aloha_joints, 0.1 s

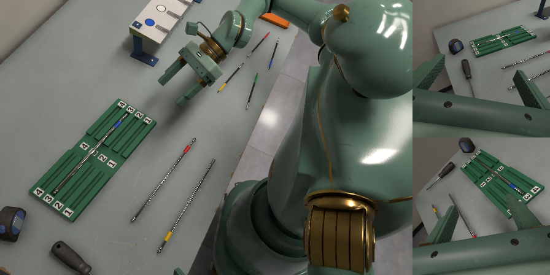R joints 68 51 -59 139 66 -66 -114, 468 -58 170, 52 68 -52, 68 -70 -22, 77. L joints -18 41 66 134 -98 86 -74, 375 392 225, 76 -54 -36, -65 -69 -32, 110. Torso joints 232. Camera 361 437 856, -1 -50 -87, -96 -23 14
[-0.308, 0.708, 1.144, 2.342, -1.713, 1.510, -1.299, 1.00, 1.184, 0.882, -1.030, 2.426, 1.160, -1.149, -1.991, 0.70, 0.232]

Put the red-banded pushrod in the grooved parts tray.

[-0.308, 0.707, 1.145, 2.341, -1.711, 1.510, -1.300, 1.00, 1.276, 0.747, -1.125, 2.366, 1.253, -1.257, -2.045, 0.56, 0.232]
